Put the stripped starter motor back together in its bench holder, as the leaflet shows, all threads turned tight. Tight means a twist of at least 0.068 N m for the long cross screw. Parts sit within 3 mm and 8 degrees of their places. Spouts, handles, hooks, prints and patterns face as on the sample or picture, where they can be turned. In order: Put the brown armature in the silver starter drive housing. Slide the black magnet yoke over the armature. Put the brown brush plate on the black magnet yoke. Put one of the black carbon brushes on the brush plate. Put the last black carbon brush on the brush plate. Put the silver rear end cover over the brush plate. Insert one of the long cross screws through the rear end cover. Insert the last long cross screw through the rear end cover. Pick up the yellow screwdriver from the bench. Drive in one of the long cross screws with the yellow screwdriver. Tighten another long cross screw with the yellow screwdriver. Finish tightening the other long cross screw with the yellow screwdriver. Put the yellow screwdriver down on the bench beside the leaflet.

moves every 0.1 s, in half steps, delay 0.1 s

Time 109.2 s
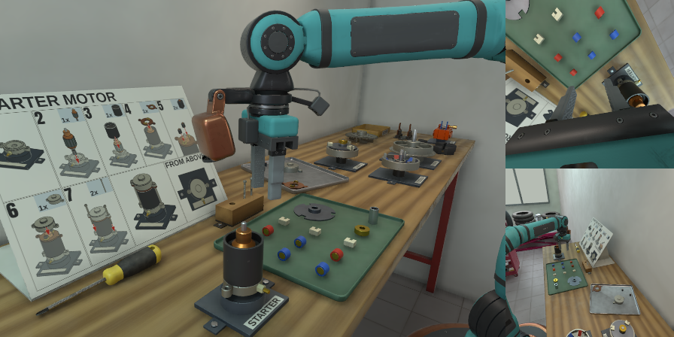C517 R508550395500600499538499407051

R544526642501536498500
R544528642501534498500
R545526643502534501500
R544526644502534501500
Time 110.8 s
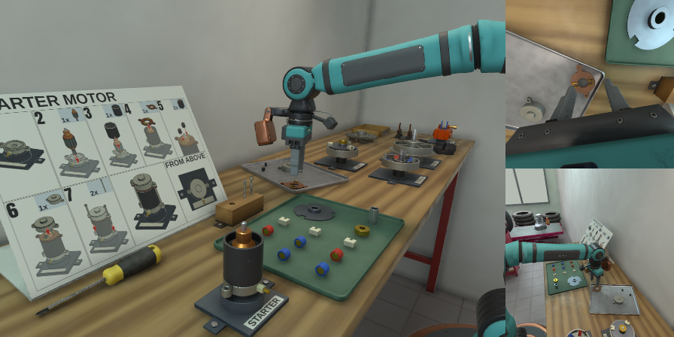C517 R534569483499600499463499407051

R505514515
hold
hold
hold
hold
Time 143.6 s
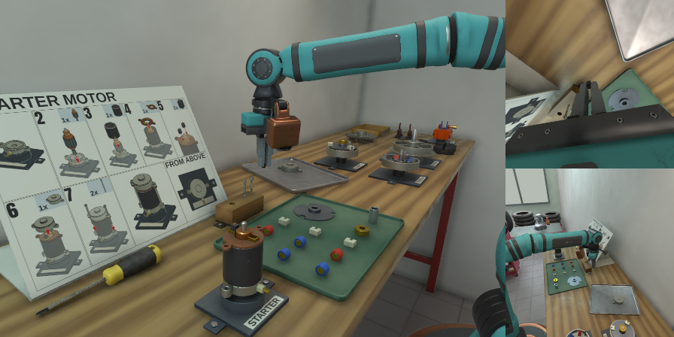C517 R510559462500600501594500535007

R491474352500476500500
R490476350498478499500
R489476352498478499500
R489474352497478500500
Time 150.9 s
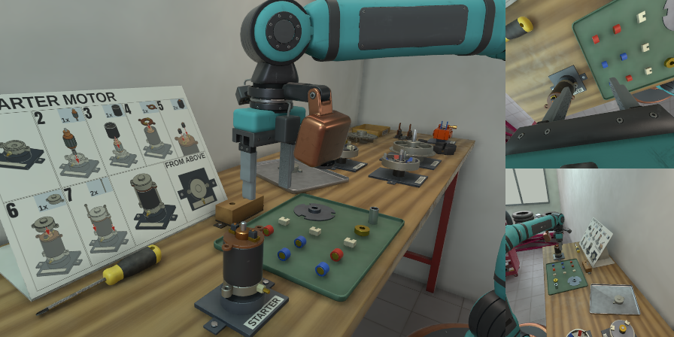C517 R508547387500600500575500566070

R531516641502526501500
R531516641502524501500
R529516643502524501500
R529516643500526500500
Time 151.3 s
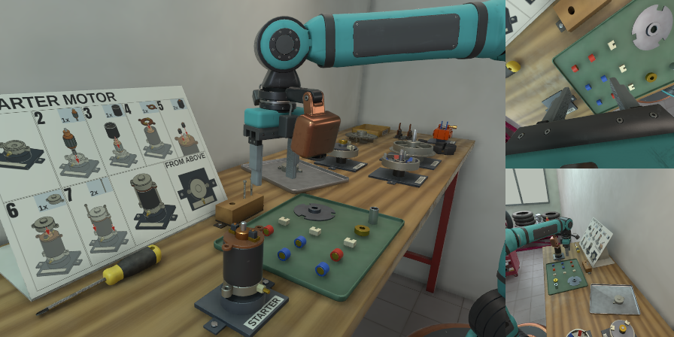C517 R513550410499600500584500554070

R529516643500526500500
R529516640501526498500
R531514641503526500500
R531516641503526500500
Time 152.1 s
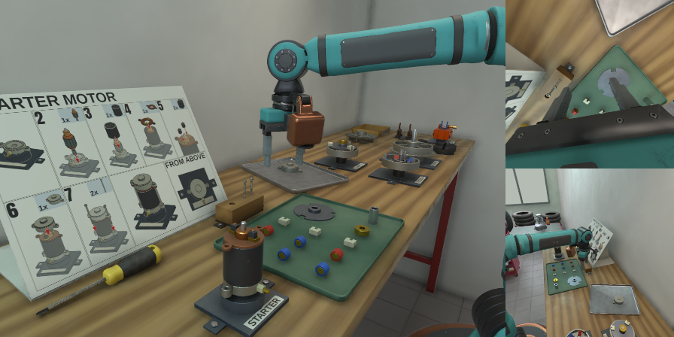C517 R521555453499600500595501530070

R528516641503524500500
R528516641503524500500
R531516641503526500500
R531516641501526498500
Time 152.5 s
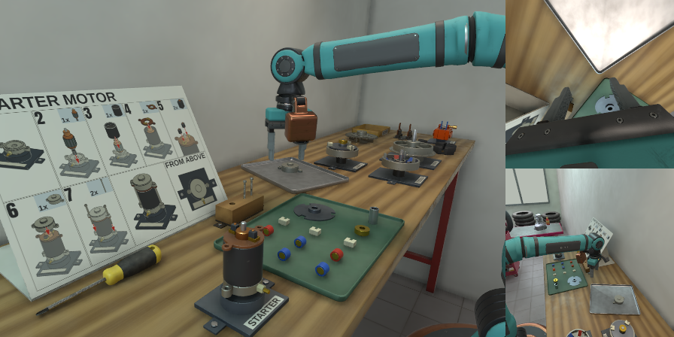C517 R526558479500600500599500514070

R528518641500526500500
R528516641502526501500
R528518641502526501500
R528520636503524500500
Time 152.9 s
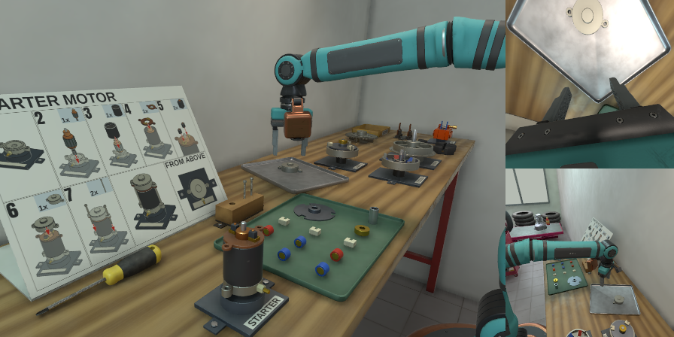C517 R531561501500600499600500500070

R525524626501522498500
R519530597501516498500
R513532564501512498500
R508522531
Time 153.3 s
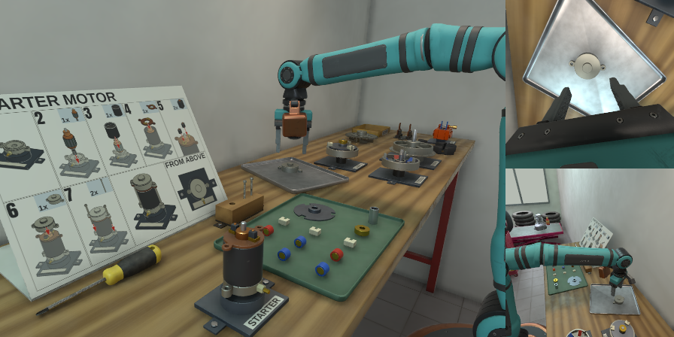C517 R535565522500600499599500487070

R504512511
hold
hold
hold
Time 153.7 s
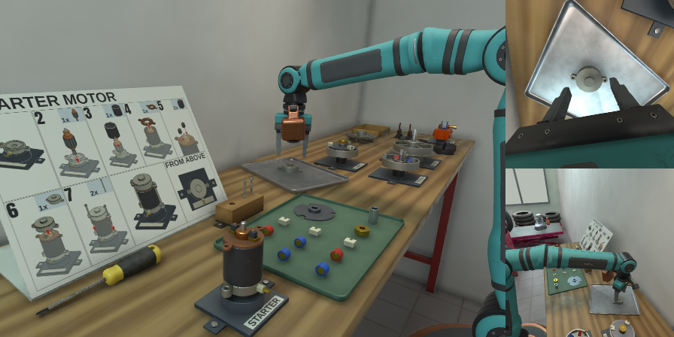C517 R536569526500600500599500484070

hold
hold
hold
R500496494
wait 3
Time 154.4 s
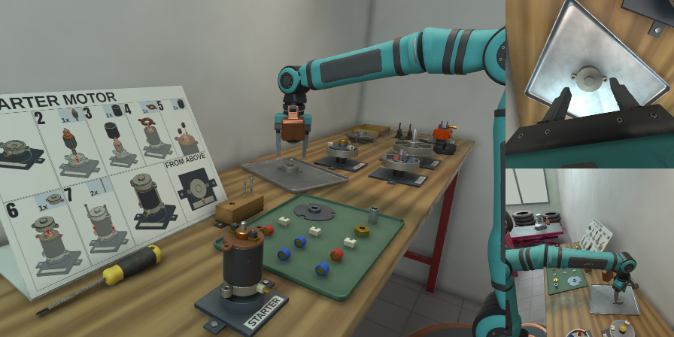C517 R535569526500600500599500484070

hold
R500510497
R500522497
R501538498
R501546498
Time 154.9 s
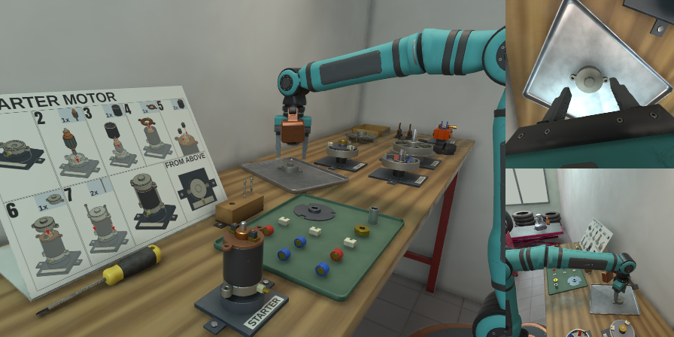C517 R535571526500600500599500484070

R501542498
R501534498
R500518497
hold
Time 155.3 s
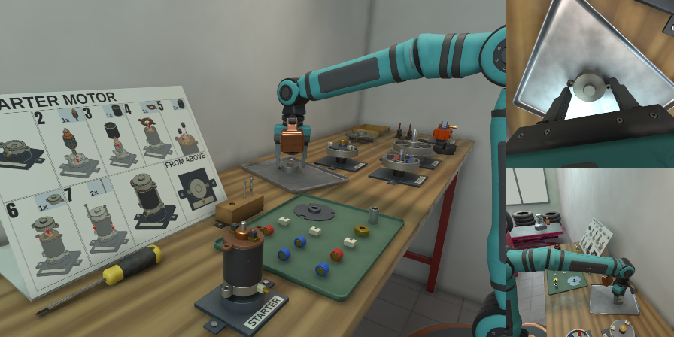C517 R535578526500600500599500484070

hold
hold
hold
R501498498502500501495
hold
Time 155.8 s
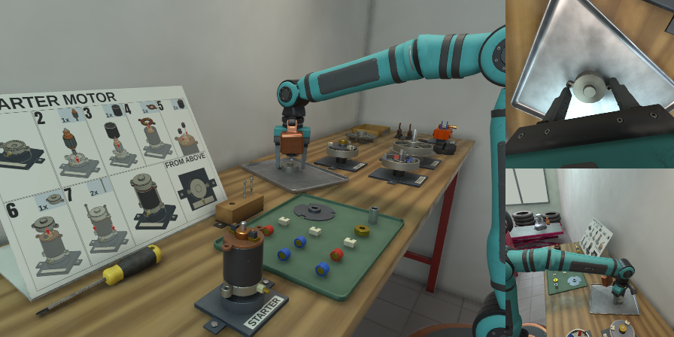C517 R535579526500600500599500484070

R501496498500500500495
hold
R501496498500500500495
hold
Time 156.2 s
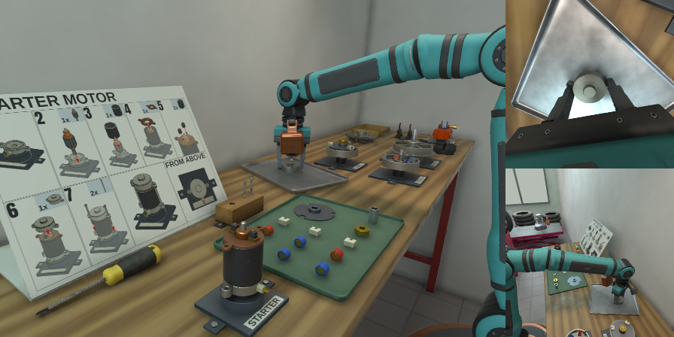C517 R535578526500600500599500484055

R503498497500500500495
hold
R500488497
R501472496
R496454478500494500500
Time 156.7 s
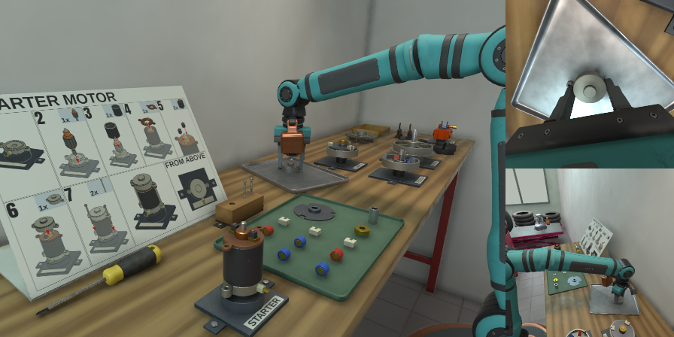C517 R535578526500600500599500484055

R489442445502488501500
R480442411502478501500
R476450381500472500500
R472462364500468500500
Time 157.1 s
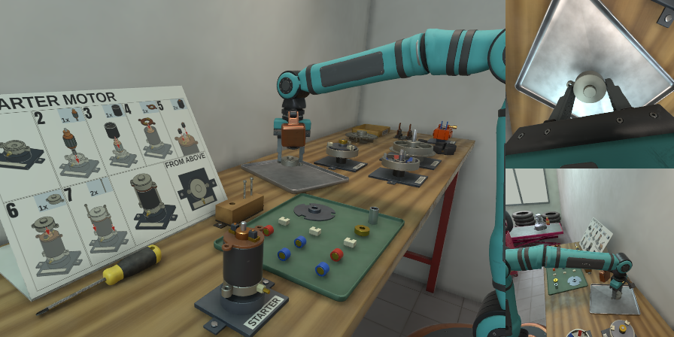C517 R534571519500600501599500490055

R471468357499466502500
R470470355499466502500
R469472353497464500500
R469472353498464499500
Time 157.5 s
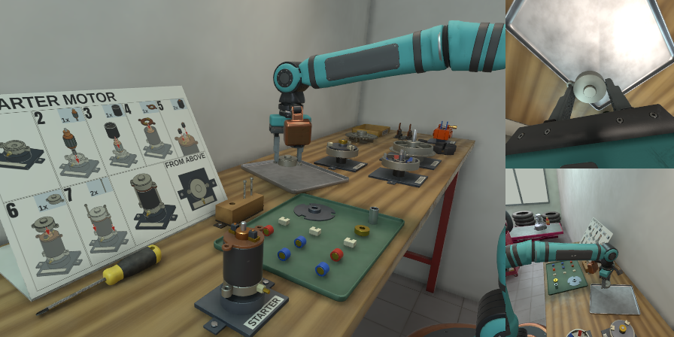C517 R529565497500600501600500508055

R469472353498464499500
R469472353499466502500
R469472353499466502500
R469472353499464502500
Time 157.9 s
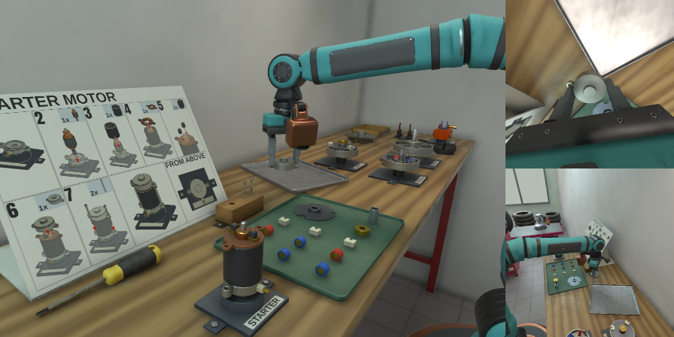C517 R524561474500600501596500528055

R468472355498464499500
R470472355497464500500
R470472355497466500500
R470472355499464502500
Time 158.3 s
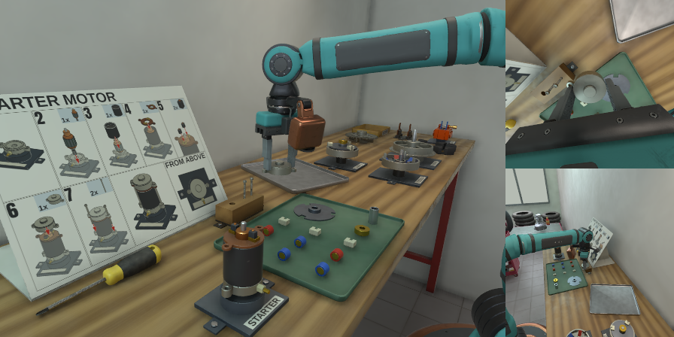C517 R518557450500600501589500546055

R468472355500464500500
R468472355500464500500
R468472355498466499500
R469472353497466500500
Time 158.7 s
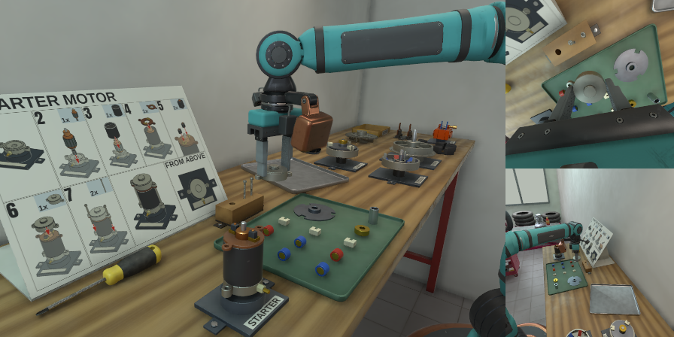C517 R513552427500600501578499563055

R469472353497464500500
R470472355497464500500
R469472356497464500500
R469472356499466502500
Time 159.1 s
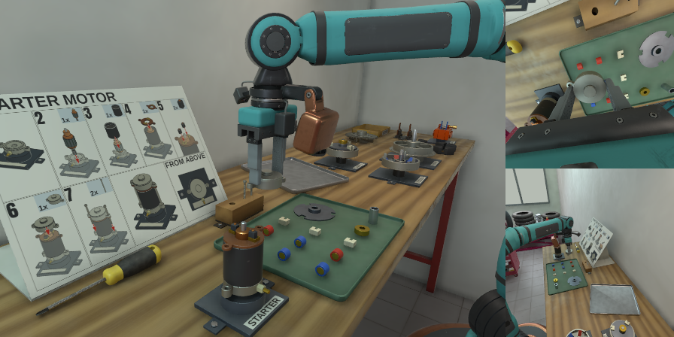C517 R508548403500600501564499577055

R468472355499466502500
R469476356500466500500
R469478359498466499500
R475490380498470499500
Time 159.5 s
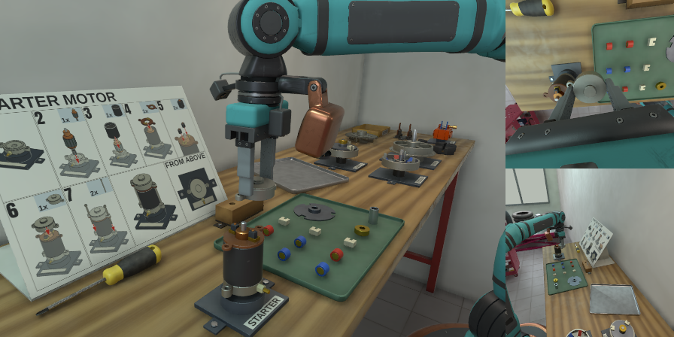C517 R503544380500600501548500588055

R483504410497478500500
R491512447499486502500
R495510475
hold
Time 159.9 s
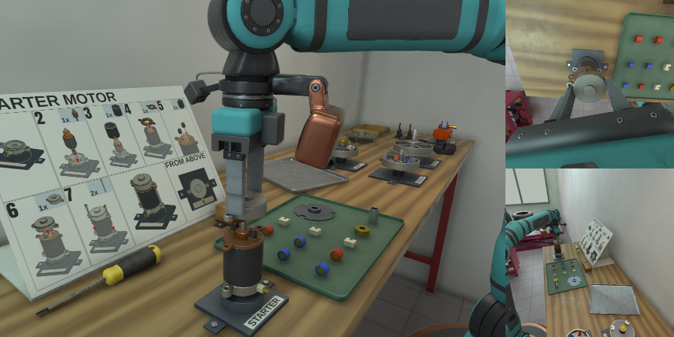C517 R499544363500600500535500594055

hold
hold
R503498500
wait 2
R503498503
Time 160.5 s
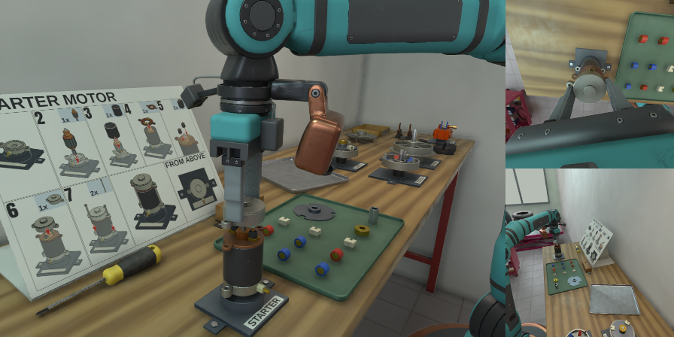C517 R498545362500600500534500594055

R505498504
hold
hold
R503496503
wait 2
R502502501
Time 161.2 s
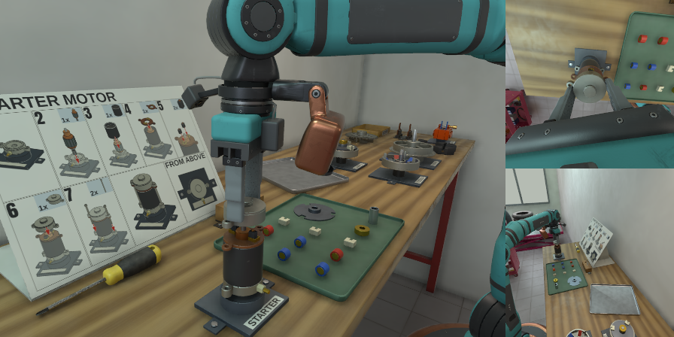C517 R499545362500600500534500594055

R502510501
R502516501
R502518501
R502518501
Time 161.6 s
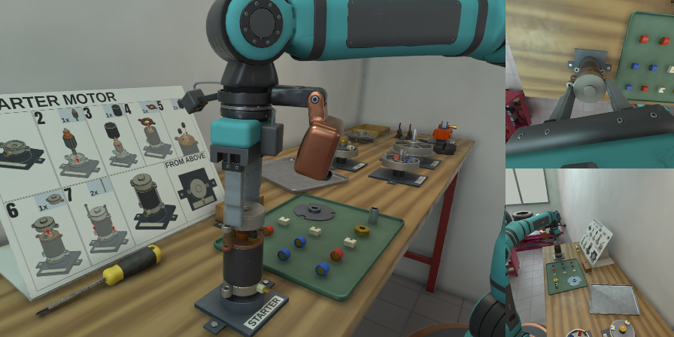C517 R498547362500600500534500594055

R502518501
R503516500
R504514501
R504512501
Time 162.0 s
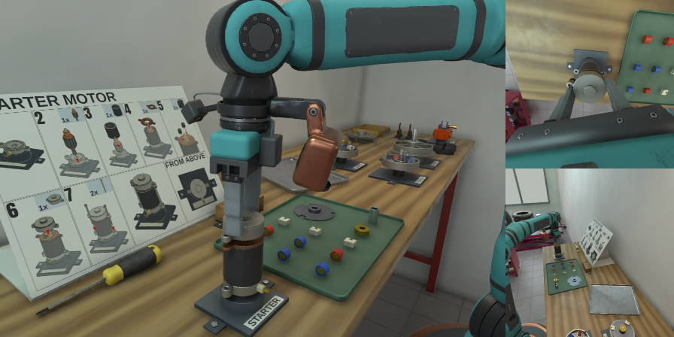C517 R498550362500600500534500594055

R503508503
R502504501
hold
hold
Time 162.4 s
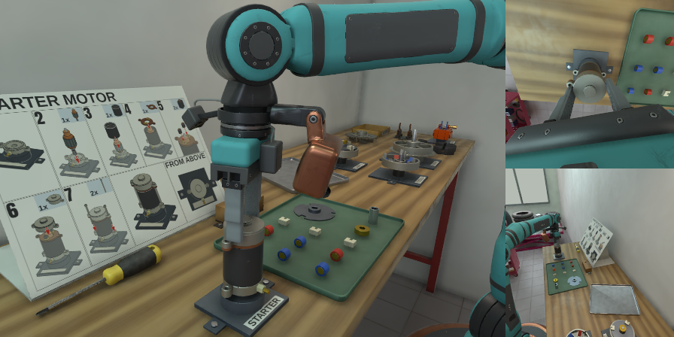C517 R498552362500600500534500594055

R503498500500500500510
R503498500500500500509
hold
hold
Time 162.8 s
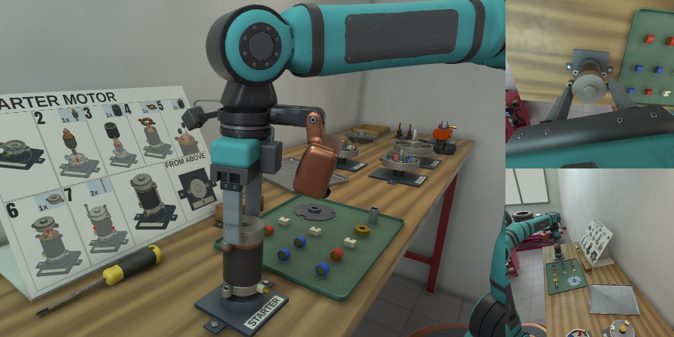C517 R498552362500600500534500594064

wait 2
R503480503
R503464505500502500500
R503448524500514500500
R502448549500530500500
R502466586500554500500
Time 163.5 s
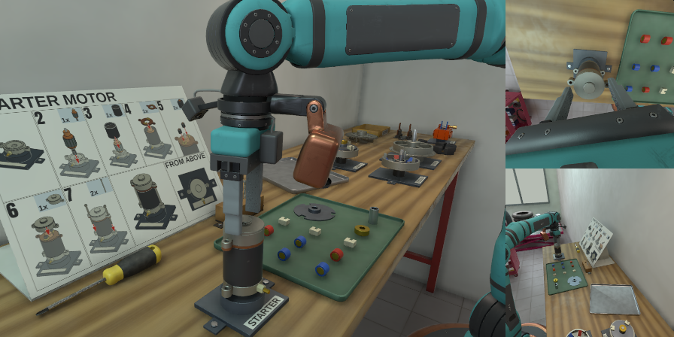C517 R498548363500600500535500594064

R501486618500574500460
R502504637500586500460
R503510646500592500464
R503514649500594500500
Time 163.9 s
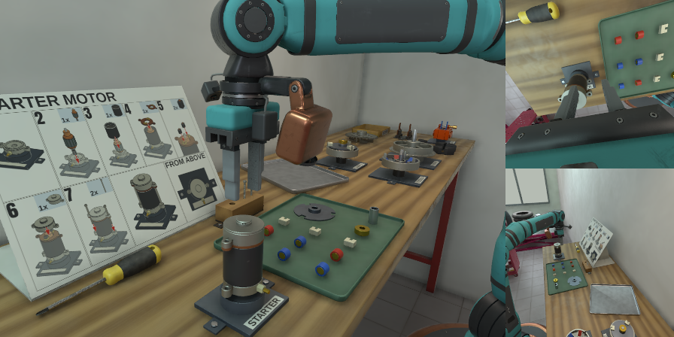C517 R498545379500600500566500575032

R503516649500594500500
R502514650502594501500
R504514650502594501500
R503514651502594501500
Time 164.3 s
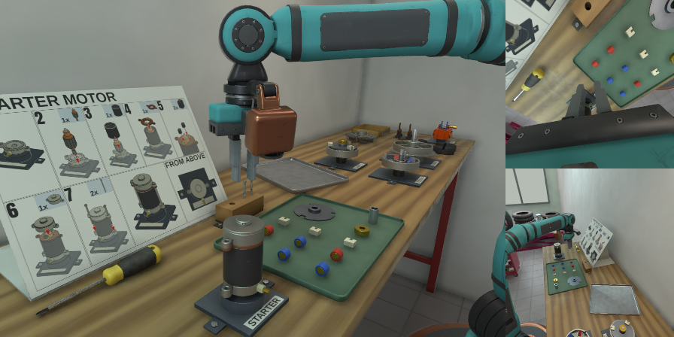C517 R498547403500600499595500531018

R503516649502594501500
R501520644503590500500
R502524632501582498500
R503528600501562498500
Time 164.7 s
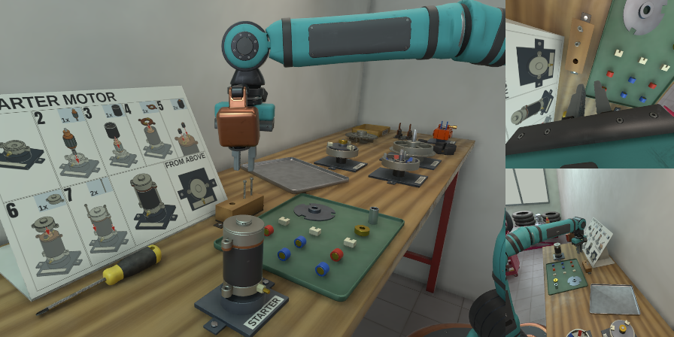C517 R498550427500600500598500479018

R503530566502542501500
R502522534
hold
hold
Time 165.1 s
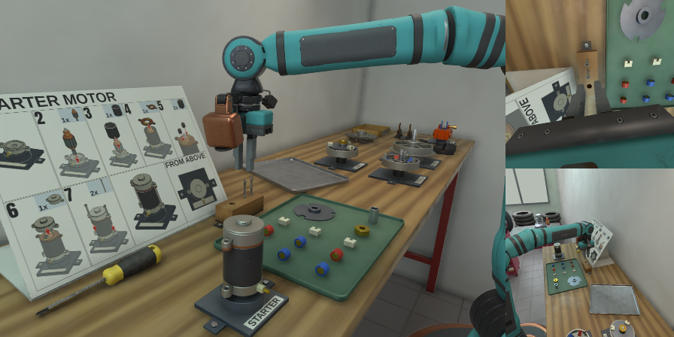C517 R498555441500600500587500451018

R503500500500500500500
hold
hold
R502506501
R502516501
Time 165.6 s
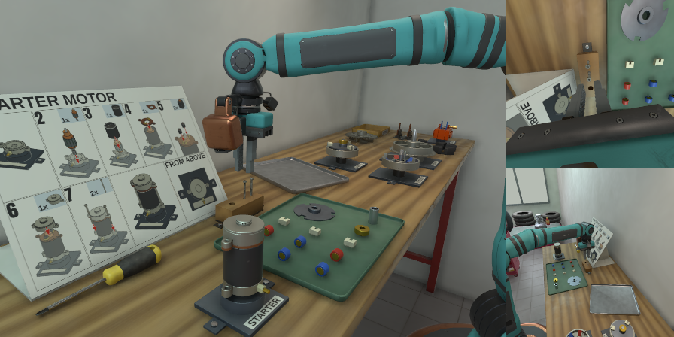C517 R498556441500600500587500451018

R500526500
R501532498
R501530498
R503524500
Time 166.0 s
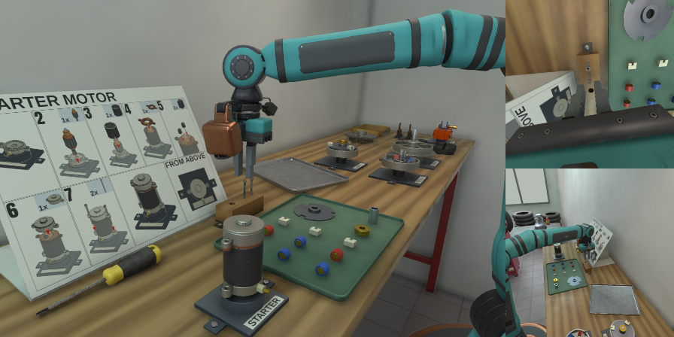C517 R498560441500600500587500451018

hold
hold
hold
hold
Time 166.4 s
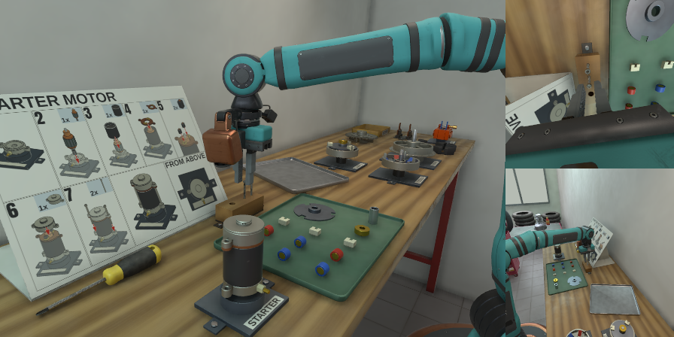C517 R498563441500600500587500451018

R503498500500500500497
hold
R503498500500500500497
R502498501500500500497
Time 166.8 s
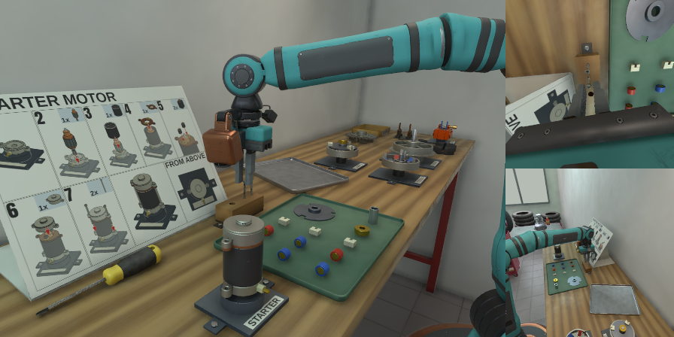C517 R498563441500600500587500451015

R502498501500500500497
hold
R503498500500500500497
hold
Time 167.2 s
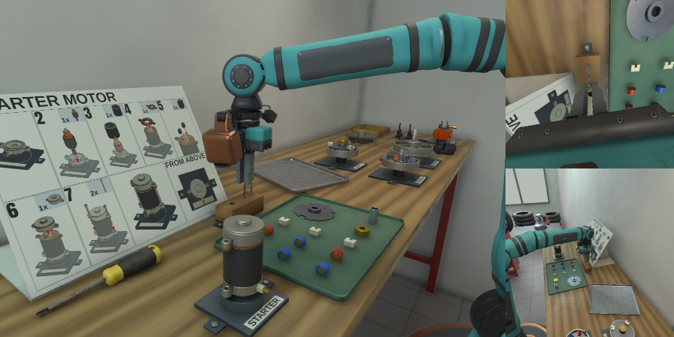C517 R498563441500600500587500451008

R501494498
R501480498
R501462498
R503436497
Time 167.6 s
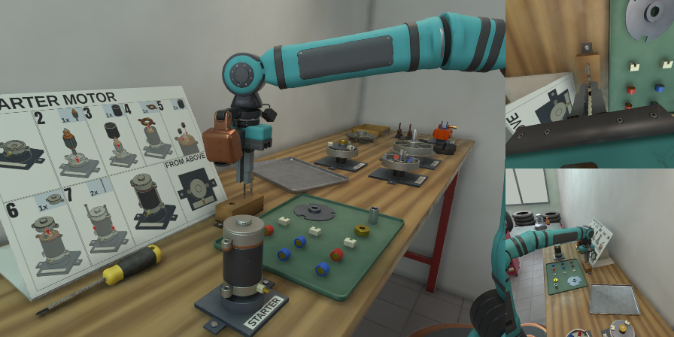C517 R498562441500600500587500451008

R502418489
R499412459500502500500
R496420425500504500500
R494436394500506500500
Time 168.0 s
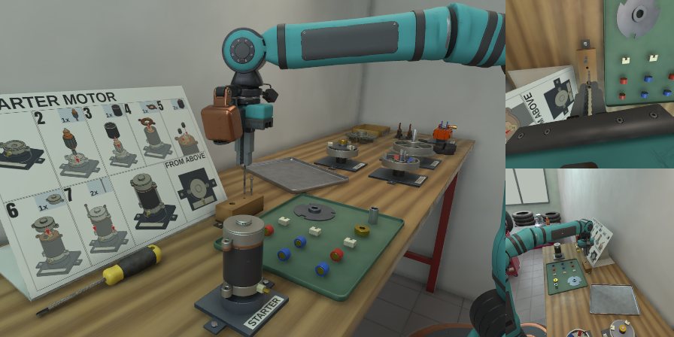C517 R498550438500600500587500450008

R494448376500506500500
R495456366500506500500
R495458363500506500500
R494460362500506500500
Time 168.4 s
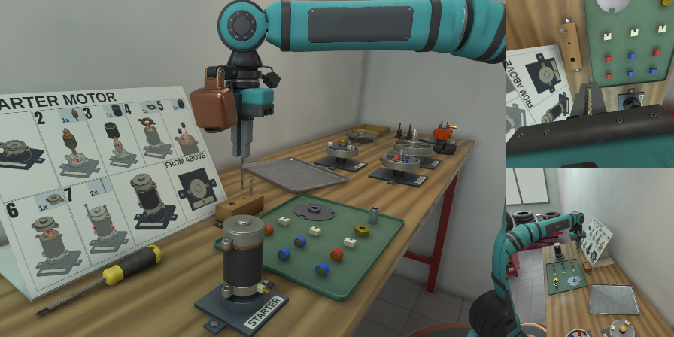C517 R496541418500600501585500447008

R494458362499506502500
R494460362497506500500
R494458362497506500500
R492460363497506500500
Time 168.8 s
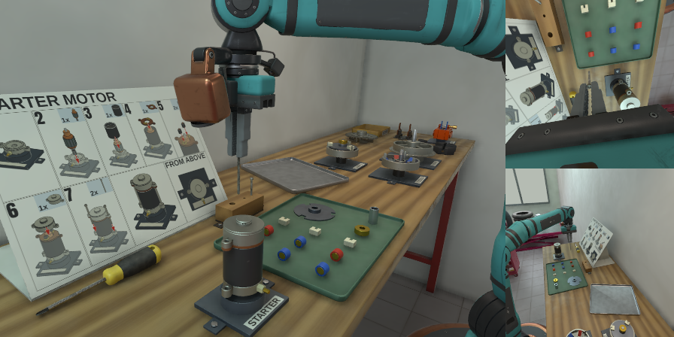C517 R495535395500600501583500444008

R494460364500506500500
R494462364500506500500
R495468366500506500500
R496486374497506500500
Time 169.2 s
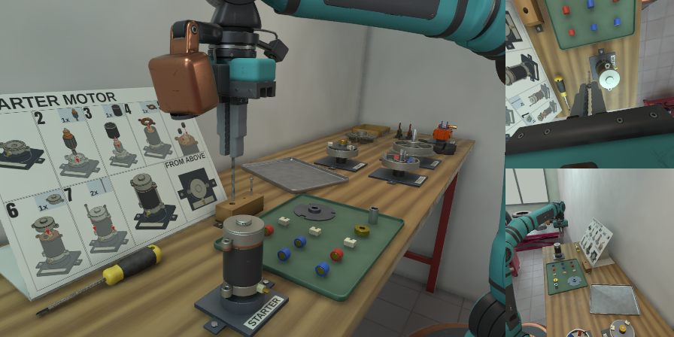C517 R493529373500600501581500442008

R495508390497506500500
R498528424
R500536457
R502528483
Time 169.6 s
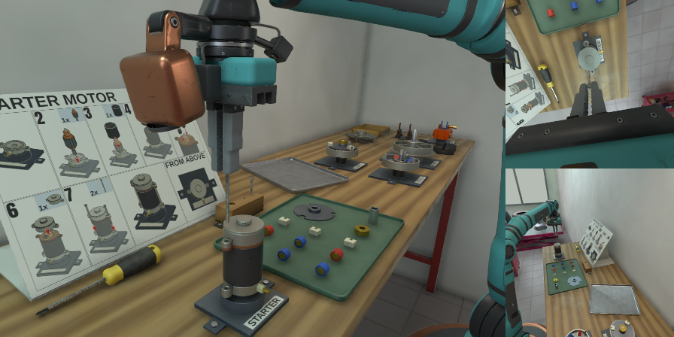C517 R492530356500600500579500439008

hold
R503504500
R503500500
hold
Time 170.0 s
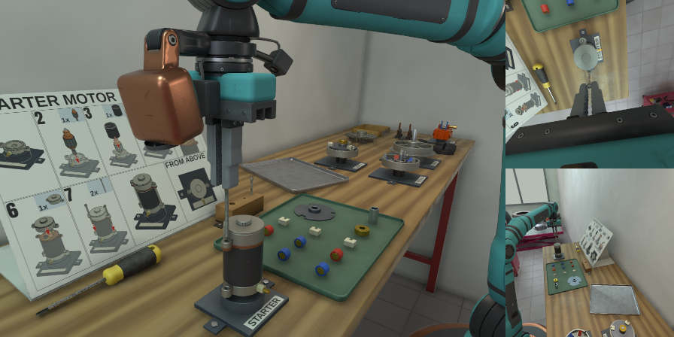C517 R492534355500600500579500439008

hold
R503500500499500502500
R504504501496500502500
R504510501
R503512503
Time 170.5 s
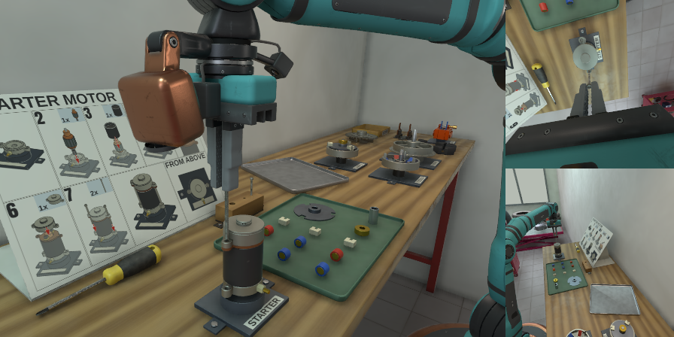C517 R492534354500600499579499439008

R502514501499500502500
R502516501
R503524503
R504534501
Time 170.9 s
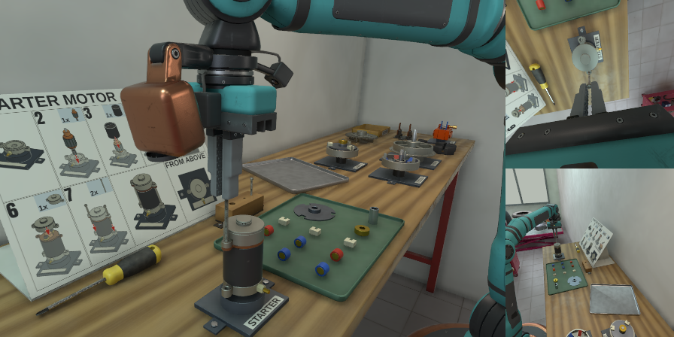C517 R492537354499600498579499439008

R504544501
R503548500
R503550500
R502548501
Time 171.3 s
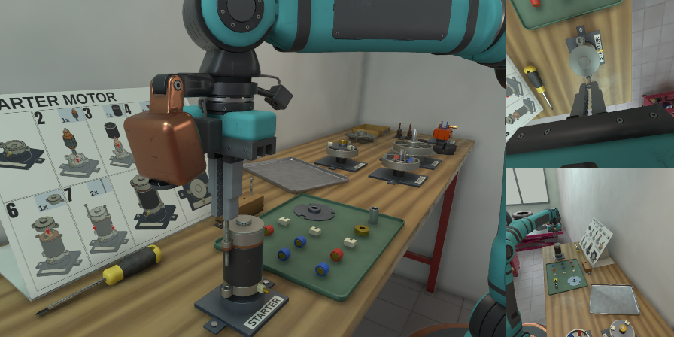C517 R493545354499600498579499439008

R502538501
R502526501
R504516501
R504510501
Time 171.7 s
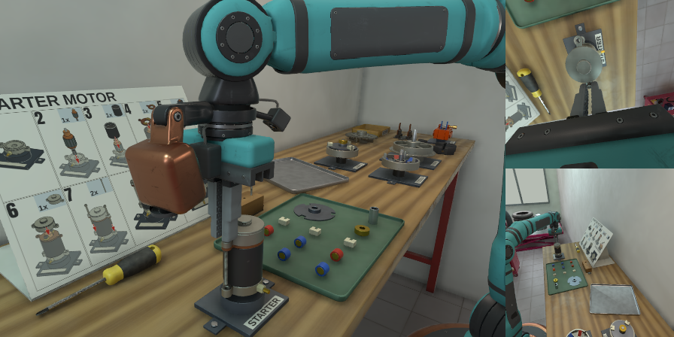C517 R492551354499600498579499439008

hold
hold
R502500501500500500505
hold
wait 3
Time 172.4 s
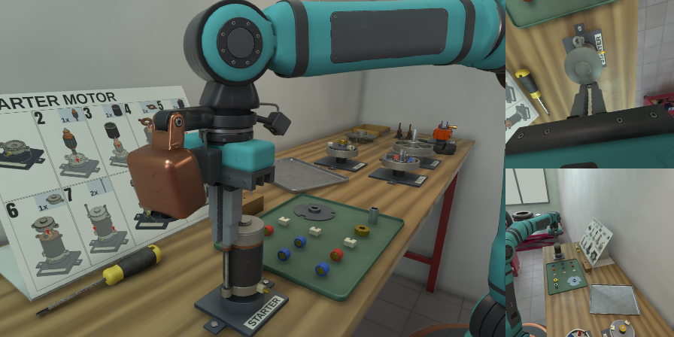C517 R493552354499600498579499439013

hold
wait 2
R503482500
R503466503
R505448515
